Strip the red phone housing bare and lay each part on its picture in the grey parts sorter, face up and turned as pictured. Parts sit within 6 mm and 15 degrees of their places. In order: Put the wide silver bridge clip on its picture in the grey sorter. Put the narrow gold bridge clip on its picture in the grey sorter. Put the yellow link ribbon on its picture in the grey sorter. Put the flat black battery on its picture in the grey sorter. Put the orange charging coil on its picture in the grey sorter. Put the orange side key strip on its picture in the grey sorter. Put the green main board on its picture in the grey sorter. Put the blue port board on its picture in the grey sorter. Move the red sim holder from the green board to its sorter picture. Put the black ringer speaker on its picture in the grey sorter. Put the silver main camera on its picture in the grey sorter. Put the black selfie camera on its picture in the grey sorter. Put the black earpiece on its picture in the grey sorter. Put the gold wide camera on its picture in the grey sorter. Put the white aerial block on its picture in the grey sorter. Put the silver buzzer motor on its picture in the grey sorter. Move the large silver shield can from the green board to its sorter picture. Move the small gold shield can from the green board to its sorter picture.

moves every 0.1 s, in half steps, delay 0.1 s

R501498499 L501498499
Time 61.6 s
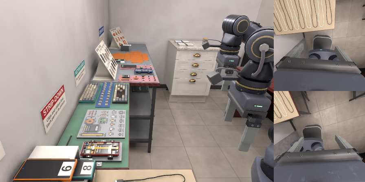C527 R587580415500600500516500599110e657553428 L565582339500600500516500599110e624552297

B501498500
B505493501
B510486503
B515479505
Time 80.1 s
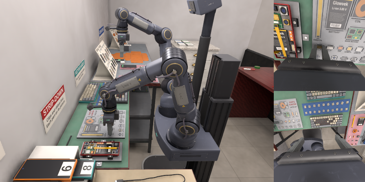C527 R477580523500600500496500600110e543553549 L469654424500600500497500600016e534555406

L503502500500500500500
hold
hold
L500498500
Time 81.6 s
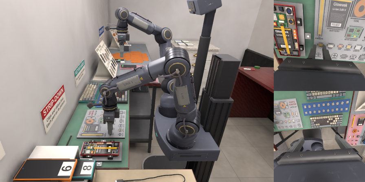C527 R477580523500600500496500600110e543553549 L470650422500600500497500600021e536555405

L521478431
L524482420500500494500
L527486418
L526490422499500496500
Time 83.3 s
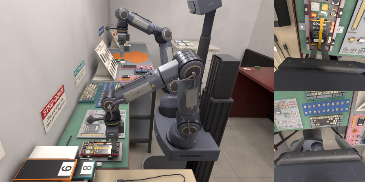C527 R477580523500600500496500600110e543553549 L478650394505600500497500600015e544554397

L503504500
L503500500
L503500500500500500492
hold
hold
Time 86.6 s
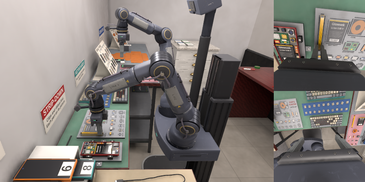C527 R477580523500600500496500600110e544553549 L457654422505600501497500600008e523560409

L503506500500500500506
hold
hold
hold
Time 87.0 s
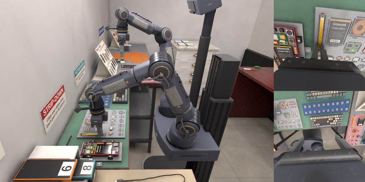C527 R477580523500600500496500600110e544553549 L457655422505600501497500600014e523560409

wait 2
L501492499
L501484499
L503476497499494501500
L506472492499488501500
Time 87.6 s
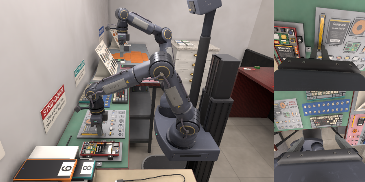C527 R477580523500600500496500600110e544553549 L457654421505600501497500600014e523560409

L514470479500472500500
L520472468500458500500
L526474457499440501500
L532478449497428503500
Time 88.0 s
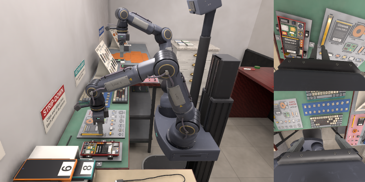C527 R477580523500600500496500600110e544553549 L459648418505600501478500598014e528557408

L533484442497418503500
L535492438499414501500
L535498438499414501500
L535500438497414503500
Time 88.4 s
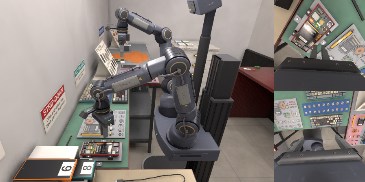C527 R477580523500600500496500600110e544553549 L466645406503600501429501570014e536554405

L533500445497420503500
L530498450499428501500
L524498458499442501500
L518500470499456501500
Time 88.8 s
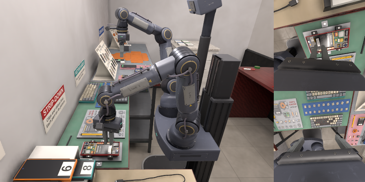C527 R477580523500600500496500600110e544553549 L472645394500600501402500520014e543553403

L512500483499474501500
L506500492500488500500
L503504497
L501508499
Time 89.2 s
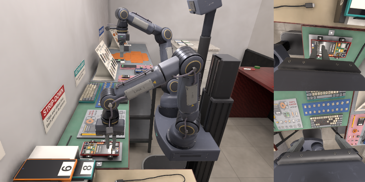C527 R477580523500600500496500600110e543553549 L475645389500600500400500498014e545553402

hold
hold
hold
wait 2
L501506501
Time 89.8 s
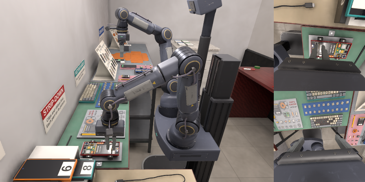C527 R477580523500600500496500600110e543553549 L475646389500600501400500498014e544553402

L503514503
L504516502
L503512500
L501508499
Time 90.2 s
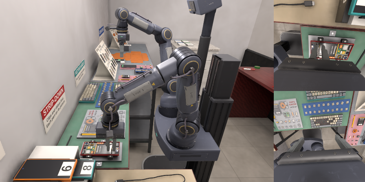C527 R477580523500600500496500600110e544553549 L475649390500600501400500498014e543553402

L500506500
hold
hold
L503498500500498500486
hold
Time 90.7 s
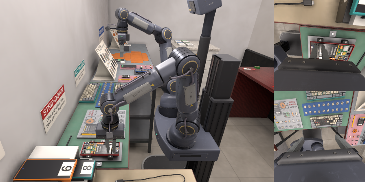C527 R477580523500600500496500600110e544553549 L475650389500600501400500498014e542553402

hold
hold
hold
hold
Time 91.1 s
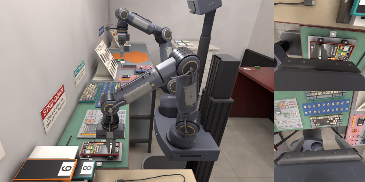C527 R477580523500600500496500600110e544553549 L475650389500600501400500497000e542553402

hold
hold
L501492501
L501486501
L498480507
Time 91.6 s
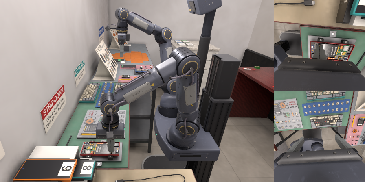C527 R477580523500600500496500600110e543553549 L475649390500600501400500497000e542553402

L494480514
L483486532
L476494550
L463498569
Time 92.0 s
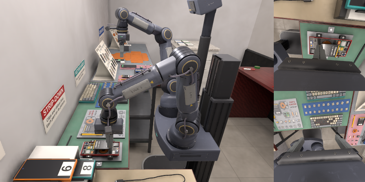C527 R477580523500600500496500600110e543553549 L472646394500600501400500497000e543553403

L457498583
L451498594
L448498600
L451498594
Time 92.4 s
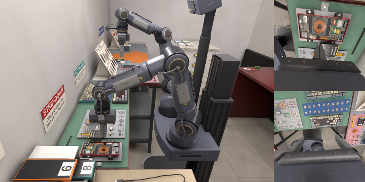C527 R477580523500600500496500600110e543553549 L463646412500600500400500497000e535554410

L459500582
L467506564
L474512549
L486516526
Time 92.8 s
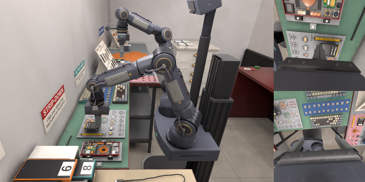C527 R477580523500600500496500600110e544553549 L454647428500600500400500497000e526557419

L494518514
L498516504
L500512500
L501506499
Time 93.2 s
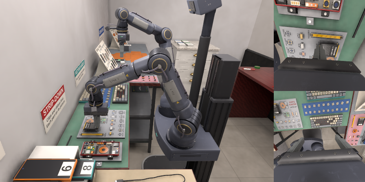C527 R477580523500600500496500600110e544553549 L452651431500600500400500497000e522558421

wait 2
L503498500
hold
L503504500
L501510499
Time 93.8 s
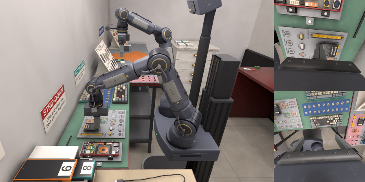C527 R477580523500600500496500600110e544553549 L452652431500600501400500497000e522559421

L501512499
L503508500499500501510
L503502500
hold
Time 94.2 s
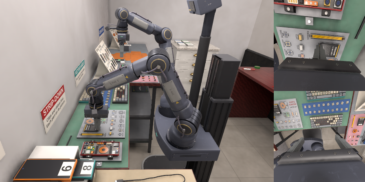C527 R477580523500600500496500600110e544553549 L453654431500600500400500497000e522559422

hold
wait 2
L500492500
L501484499
L505476493501500499500
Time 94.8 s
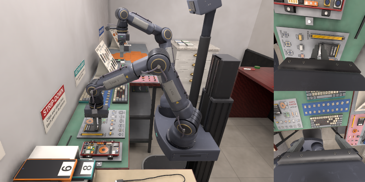C527 R477580523500600500496500600110e544553549 L452654431500600500400500497010e522559422

L509472486504500499503
L517472471511500500500
L524474453514500501500
L534482433520500501500
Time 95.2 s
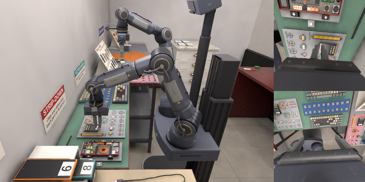C527 R477580523500600500496500600110e544553549 L454648428500600503400500497010e525557418

L540490422525500501500
L540494419525500501500
L537496425523500501500
L531498439518500499500
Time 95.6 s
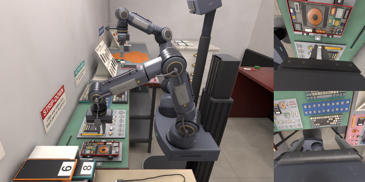C527 R477580523500600500496500600110e544553549 L461646413499598520400500497013e533556406

L524498456514500501500
L514502474508502500500
L509508486
L504512496
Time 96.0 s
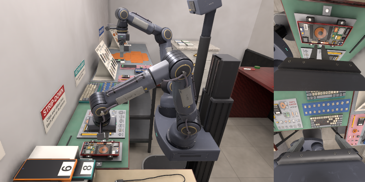C527 R477580523500600500496500600110e544553549 L466646402499595531400500497013e536556400

L503510500
L503506500
hold
hold
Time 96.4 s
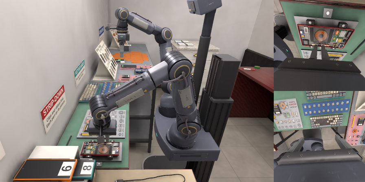C527 R477580523500600500496500600110e544553549 L466648402499595531400500498013e535556400

hold
L500506500
L500514500
L501514501
L501508501
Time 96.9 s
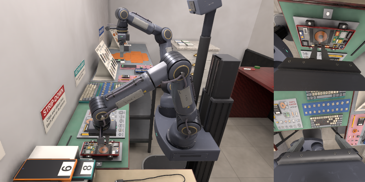C527 R477580523500600500496500600110e544553549 L466650402499595531400500498013e534557400

L501504501
hold
hold
L503500500500500500494
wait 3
